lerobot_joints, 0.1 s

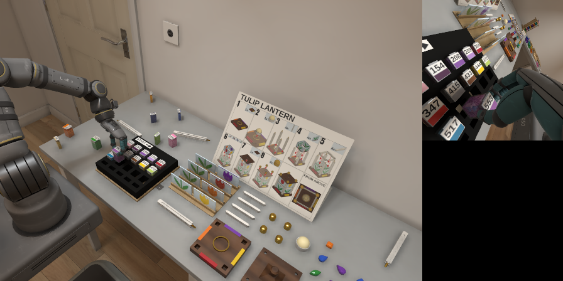R joints -79 40 -62 115 3 66 99, 364 58 904, -21 0 -98, 3 -100 0, 22, tips 13 20 104, 17 54 106, 3 54 106. Torso joints 547. Base. Camera -56 -651 1627, 61 45 -65, 62 -78 5
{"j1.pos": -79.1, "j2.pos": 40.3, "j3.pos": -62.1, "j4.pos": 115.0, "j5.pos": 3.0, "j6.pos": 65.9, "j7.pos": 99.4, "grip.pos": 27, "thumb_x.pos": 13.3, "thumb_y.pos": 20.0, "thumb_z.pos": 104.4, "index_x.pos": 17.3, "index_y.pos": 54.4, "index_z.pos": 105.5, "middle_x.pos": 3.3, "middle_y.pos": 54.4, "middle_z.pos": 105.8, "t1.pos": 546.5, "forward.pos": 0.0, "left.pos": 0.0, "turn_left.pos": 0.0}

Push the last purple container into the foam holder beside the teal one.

{"j1.pos": -77.6, "j2.pos": 41.8, "j3.pos": -60.3, "j4.pos": 115.3, "j5.pos": 4.0, "j6.pos": 63.8, "j7.pos": 98.8, "grip.pos": 9, "thumb_x.pos": 15.2, "thumb_y.pos": 43.6, "thumb_z.pos": 96.5, "index_x.pos": 16.9, "index_y.pos": 39.2, "index_z.pos": 100.3, "middle_x.pos": 3.7, "middle_y.pos": 45.5, "middle_z.pos": 102.5, "t1.pos": 546.5, "forward.pos": 0.0, "left.pos": 0.1, "turn_left.pos": 0.0}
